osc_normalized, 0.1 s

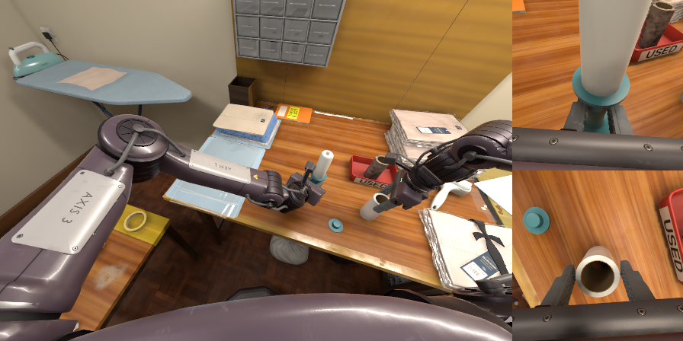R 375 -433 871, 13 16 -98, 77 -64 0, 57. L 483 -261 848, 55 -66 -50, -77 -64 0, 24. Camera 132 -12 1371, 63 -6 -77, -10 -99 0

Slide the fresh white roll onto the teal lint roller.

[0.000, 0.000, 0.000, 0.000, 0.000, 0.000, 0.09, -0.002, 0.002, 0.002, 0.000, 0.000, 0.000, 0.59]
